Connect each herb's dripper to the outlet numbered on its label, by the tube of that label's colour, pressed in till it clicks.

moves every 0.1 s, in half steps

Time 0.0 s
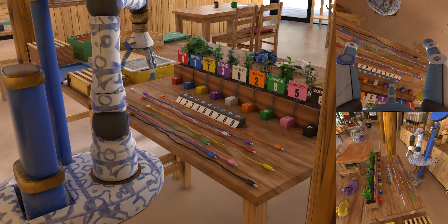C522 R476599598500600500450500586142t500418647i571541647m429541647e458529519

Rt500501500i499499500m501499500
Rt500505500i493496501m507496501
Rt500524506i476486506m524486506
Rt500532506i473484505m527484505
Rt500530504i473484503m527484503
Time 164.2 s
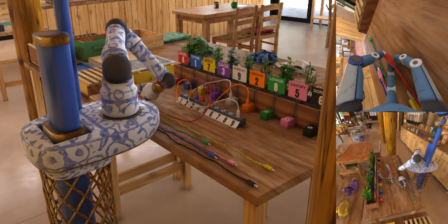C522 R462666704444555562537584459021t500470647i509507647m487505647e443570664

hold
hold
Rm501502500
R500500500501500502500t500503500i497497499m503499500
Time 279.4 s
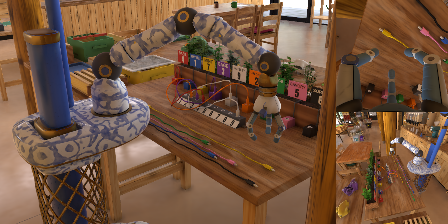C522 R582646541502600498437503578065t500459647i536520647m465520647e517553586

R514556461500482500500e513536444
R512550465499482498500e509532450
R511540472500486497500e504524459
R507522486e502514475
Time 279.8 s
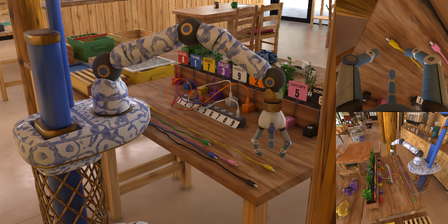C522 R584656534502600498429503570065t500459647i536520647m465520647e519560576

R502506496500498500500
R500500500
hold
Rt500510500i491495500m509495500
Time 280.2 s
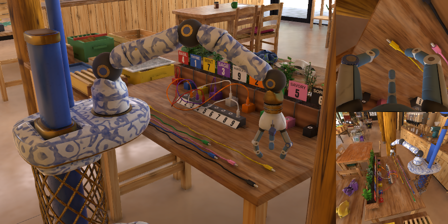C522 R584657534502600498429503570065t500459647i535520647m465520647e519561574

Rt500511500i488493501m512493501
Ri488493501m512493501
Ri487493500m513493500
hold
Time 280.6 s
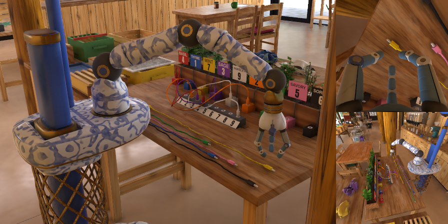C522 R584656534502600498429503570039t500470647i523513648m477513648e519561574

hold
hold
hold
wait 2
R492514494500508500500
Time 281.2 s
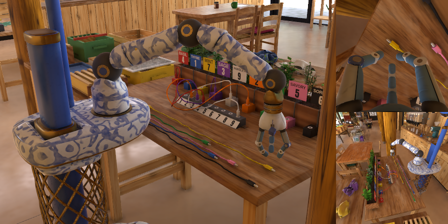C522 R584656534502600498429503570030t500470647i517510647m484510647e519561574

R487528488500518500500e495502485
R484534485500522500500
R486534483500522500500
R491528492500514500500
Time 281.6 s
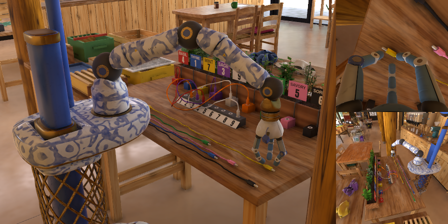C522 R581663531502600497439503579030t500470647i517510647m484510647e520563572

R496522495
R499516498
R500512500
R500510500
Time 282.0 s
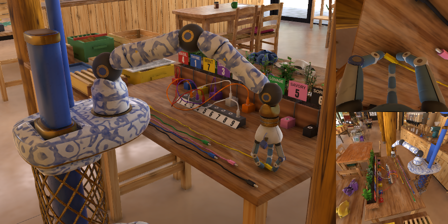C522 R581667531502600497441503581030t500470647i517510647m484510647e520565571

R500510500
Rt500499500
R498506501t500499500
Rt500498500
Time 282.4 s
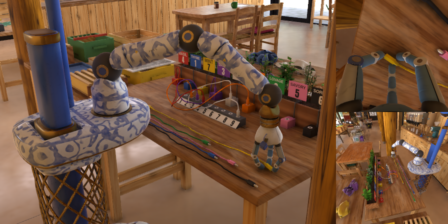C522 R581668531502600497441504581030t500470646i517510647m484510647e520565571

hold
Rt500499501i497498500m503498500
hold
Rt500500502i497498500m503498500
Ri497498501m503498500
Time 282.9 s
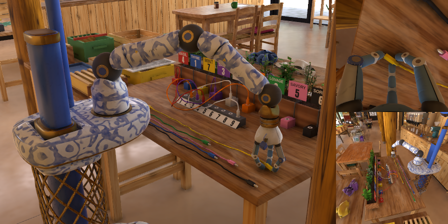C522 R581667531502600497441504581025t500470647i514508647m486508647e520565571

Rt500501502i497498500
Rt500500501i497498499
Ri495497497m502499499
Rt500499499i495496497m503498498
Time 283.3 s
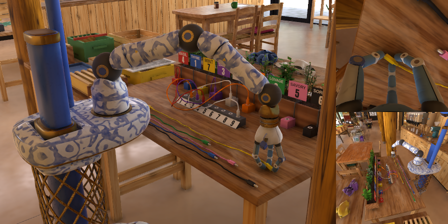C522 R581667531503600497441504581023t500471647i513508647m487508647e520565571

Ri494496497m504497498
Rt500497498i494496497m505497497
Rm506498497
Rt500499499
